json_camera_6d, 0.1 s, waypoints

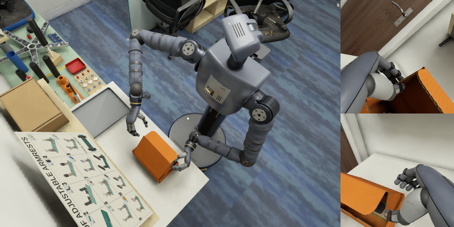R -156 89 1143, 40 77 50, -60 63 -49, 57, tips 15 11 124, 21 83 125, 4 83 125, -13 84 122, -27 86 109. L 14 284 1144, -91 35 -22, -41 -79 45, 0, tips 15 -38 124, 21 -54 125, 4 -53 125, -13 -51 121, -27 -52 109. Base. Camera 2015, 7 -45 -89
{"right": {"position": [-0.156, 0.089, 1.143], "rotation": [0.693, 0.100, -0.714, -0.600, 0.629, -0.495], "gripper": 0.057, "thumb": [0.015, 0.011, 0.124], "index": [0.021, 0.083, 0.125], "middle": [0.004, 0.083, 0.125], "ring": [-0.013, 0.084, 0.122], "little": [-0.027, 0.086, 0.109]}, "left": {"position": [0.014, 0.284, 1.144], "rotation": [0.020, -0.497, -0.867, -0.414, -0.793, 0.446], "gripper": 0.000, "thumb": [0.015, -0.038, 0.124], "index": [0.021, -0.054, 0.125], "middle": [0.004, -0.053, 0.125], "ring": [-0.013, -0.051, 0.121], "little": [-0.027, -0.052, 0.109]}, "base": [0.000, 0.000, 0.000]}

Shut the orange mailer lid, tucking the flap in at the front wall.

{"right": {"position": [-0.122, 0.118, 1.111], "rotation": [0.762, 0.347, -0.547, -0.623, 0.624, -0.472], "gripper": 0.063, "thumb": [0.015, 0.008, 0.124], "index": [0.021, 0.086, 0.125], "middle": [0.004, 0.087, 0.125], "ring": [-0.013, 0.087, 0.122], "little": [-0.027, 0.086, 0.109]}, "left": {"position": [0.014, 0.284, 1.145], "rotation": [0.021, -0.495, -0.868, -0.410, -0.796, 0.444], "gripper": 0.000, "thumb": [0.015, -0.047, 0.121], "index": [0.021, -0.049, 0.123], "middle": [0.005, -0.048, 0.122], "ring": [-0.012, -0.050, 0.121], "little": [-0.027, -0.053, 0.109]}, "base": [0.000, 0.000, 0.000]}
